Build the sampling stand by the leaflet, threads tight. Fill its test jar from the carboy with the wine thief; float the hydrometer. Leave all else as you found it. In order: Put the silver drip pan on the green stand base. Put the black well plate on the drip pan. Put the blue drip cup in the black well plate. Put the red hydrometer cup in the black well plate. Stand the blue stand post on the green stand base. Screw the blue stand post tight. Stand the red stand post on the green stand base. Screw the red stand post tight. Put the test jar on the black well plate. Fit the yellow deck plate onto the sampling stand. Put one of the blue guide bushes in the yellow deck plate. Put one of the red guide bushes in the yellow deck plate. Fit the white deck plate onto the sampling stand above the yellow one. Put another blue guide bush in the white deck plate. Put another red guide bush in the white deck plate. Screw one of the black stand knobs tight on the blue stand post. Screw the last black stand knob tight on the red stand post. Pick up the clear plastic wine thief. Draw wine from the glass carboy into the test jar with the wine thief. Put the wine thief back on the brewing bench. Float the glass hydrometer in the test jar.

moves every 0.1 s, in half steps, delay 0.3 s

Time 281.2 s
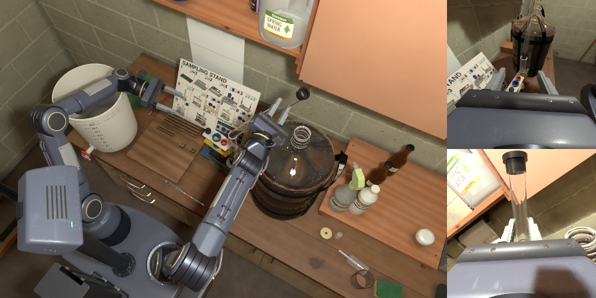C563 R540713399552493585576548457027e473711280 L450766438591529471469501405069e354722394

hold
hold
hold
hold
hold
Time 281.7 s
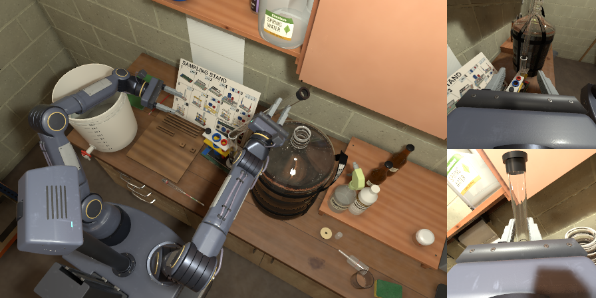C563 R540713399552493585576548457026e473711280 L450766438591529471469501405069e354722394

hold
hold
hold
hold
hold
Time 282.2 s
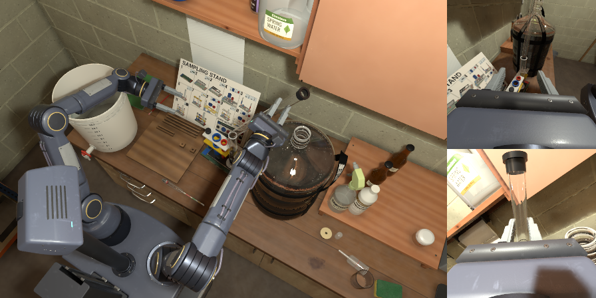C563 R540713399552493585576548457026e473711280 L450766438591529471469501405069e354722394

hold
hold
hold
hold
hold
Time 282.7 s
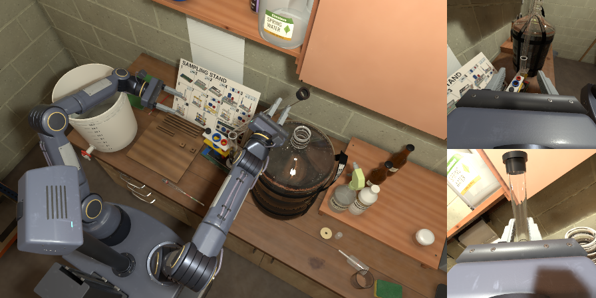C563 R540713399552493585576548457026e473711280 L450766438591529471469501405069e354722394

hold
hold
hold
hold
hold
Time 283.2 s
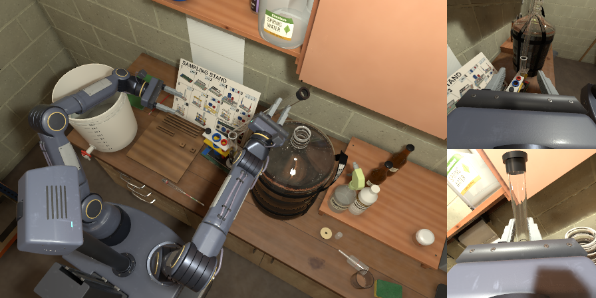C563 R540713399552493585576548457026e473711280 L450766438591529471469501405069e354722394

hold
hold
hold
hold
R502492497
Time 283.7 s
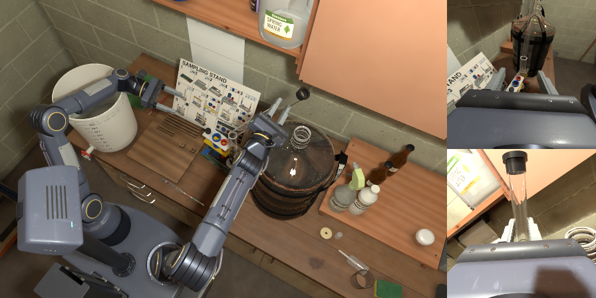C563 R540713399552493585576548457026e473711280 L450766438591529471469501405069e354722394

R507482493
R510466492
R509450489
R505436489502498497500
R500424488503498492500
